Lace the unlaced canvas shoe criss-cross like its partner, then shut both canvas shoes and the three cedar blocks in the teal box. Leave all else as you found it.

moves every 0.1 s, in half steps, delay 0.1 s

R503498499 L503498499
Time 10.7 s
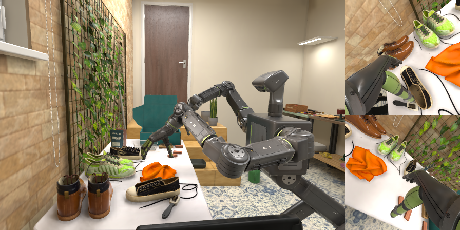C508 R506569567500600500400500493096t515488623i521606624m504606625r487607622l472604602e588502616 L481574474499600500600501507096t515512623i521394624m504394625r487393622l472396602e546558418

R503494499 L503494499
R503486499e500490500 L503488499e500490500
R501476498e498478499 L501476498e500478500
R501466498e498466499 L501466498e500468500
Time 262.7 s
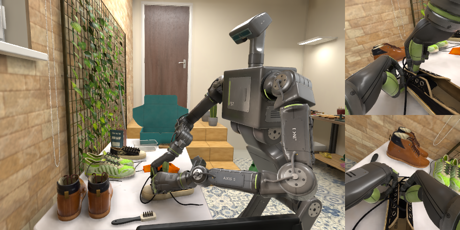C508 R484603465501596474400500496000t516539626i517552626m506544574r490540567l479539560e514556556 L484604459464580548591542498000t516463607i519449608m507455566r490458559l479460553e584563392

Rt500515495i502486495m500500497r500500497l500500498
Rt501523492i504480492
R501506503t501524491i504480491m500500497r500500497l501500497
R501502503i504480491m500500497r500500497
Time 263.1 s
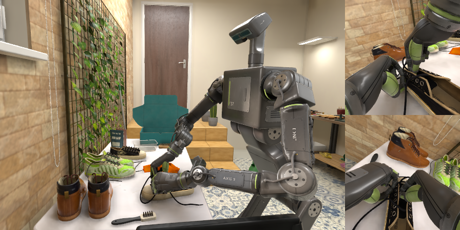C508 R484603465501596474400500496000t516539626i517551625m506544572r490540564l479539558e514556556 L484604459464580548591542498000t516463607i519449608m507455566r490458559l479460553e584563392

R501496503m500500497r500500497l501501497
R499492502m500500497r500500497
R501490503t501520493i503482493m500500497r500500497l500500498
Rt500515495i502487495m500500497l500500498 L502498501500500500500
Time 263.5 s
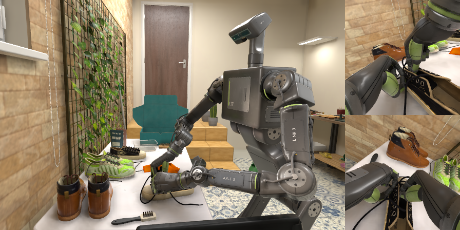C508 R483602465501597474400500496000t516540626i517551626m506544569r490540561l479540555e513556556 L483604459464580549591542498000t516463607i519449608m507455566r490458559l479460553e584563392

Rt500513496i502489496m500500497r500501497l500500498
Rm500500497l500501498
Ri502489496m500501498
Rm500501498r499501499l500501499
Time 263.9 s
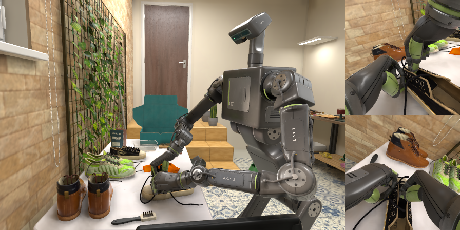C508 R484602465501597474400500496000t516539626i517551625m506544565r490541558l479540552e513556556 L483604459464580549591542498000t516463607i519449608m507455566r490458559l479460553e584563392

hold
Rr500502499
hold
hold
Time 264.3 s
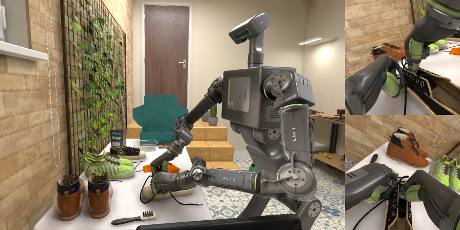C508 R484602465501597474400500496000t516539626i517551625m506545563r490543556l478541552e513556556 L483604459464580549591542498000t516463607i519449608m507455566r490458559l479460553e584563392

Lt501497498i500502497m500501501r500500501l500500501
Lt501501499i499497499m500501504r500500502l500500502
Lt501505500i499491500m500500502l500501505
Lt501506501i498489500m500502504r500503504
Li499491500m499501504r500502504l500501504
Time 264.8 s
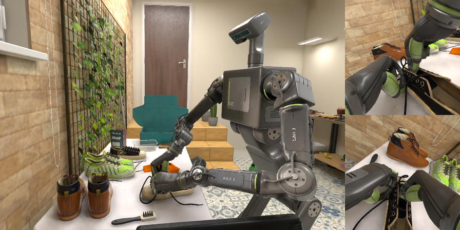C508 R484602465501597474400500496000t516539626i517551625m506545563r490543556l478541551e513556556 L483604459464580548591542498000t517464606i519446608m507456569r490458561l479460556e584563392

Lt500503500r500501505
Li500499500r500500502
Lm500499501r500500502
R501494503 Lm500499501
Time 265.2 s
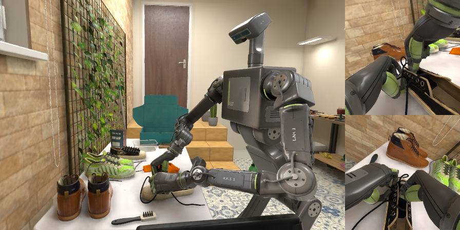C508 R484602465501597474400500496000t516539626i517551625m506545563r490543556l478541551e513556556 L483604459464580549591542498006t517469606i518437607m506457573r490460566l478461559e584563392

R501486503
R501480503
R501480503
R501478504
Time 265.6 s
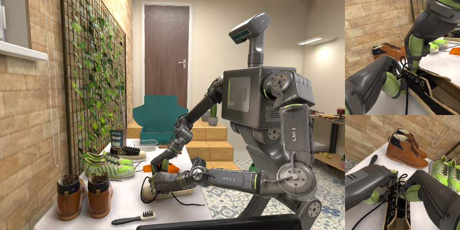C508 R484600465501597474400500496000t516539626i517551625m506545563r490543556l478541551e513555556 L483604459464580549591542498007t517469606i518437608m506457574r490460566l478461560e584563392

R499476508e490488505
R499476510t500516495i502488495e489486509
R500478513t500518494i502486494l500501500
R500482513t501520494i503484494
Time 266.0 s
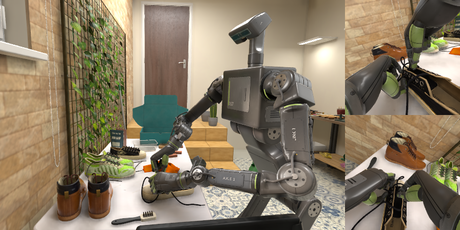C508 R483595467501597474400500496000t516539626i517551625m506545563r490543556l478541551e511553557 L483604459464580549591542498007t517469606i518437608m506457574r490460566l478461560e584563392

R500490506t501522493i503483493
Rt502522492i504480492
Rt502523491i504479491
R502498501l500500499
